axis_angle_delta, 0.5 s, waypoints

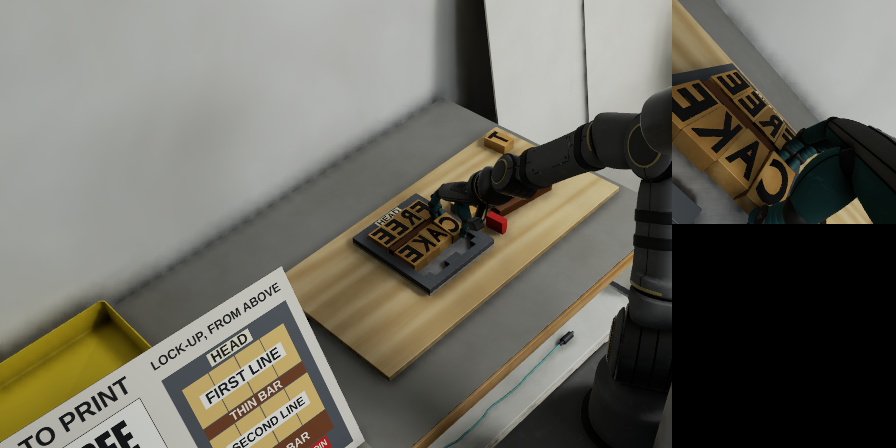R 525 -122 46, 14 -1 -99, 99 1 14, 47, tips 12 8 105, 18 67 105, 3 67 106. Base. Camera -239 719 1082, 59 -45 -67, -67 -74 -9

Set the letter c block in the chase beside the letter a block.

position: 0.0 0.0 0.2; gripper: 5.6; thumb: 0.0 -0.5 0.0; index: 0.0 0.5 0.0; middle: 0.0 0.6 0.0
